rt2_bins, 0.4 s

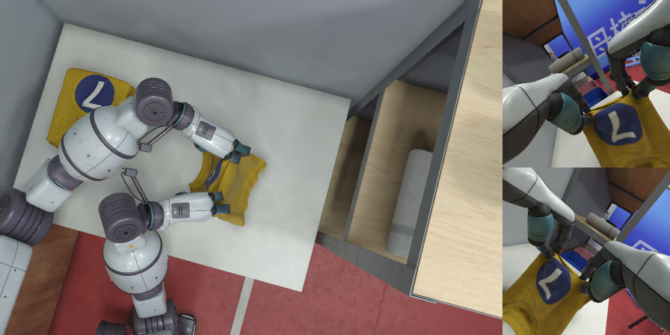R 635 -175 961, 12 -31 -94, 21 -92 33, 2, tips 23 48 152, 33 70 154, 6 72 154. L 761 -192 962, -11 -32 -94, 15 93 -34, 3, tips 22 -49 152, 28 -72 154, 5 -72 154. Base. Camera 649 -268 2134, 8 1 -100, 21 -98 0

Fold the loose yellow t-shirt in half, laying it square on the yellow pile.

0 128 128 151 119 129 128 255 128 128 128 128 128 128 128 128 128 128 128 150 119 129 128 255 128 128 128 128 128 128 128 128 128 128 128 128
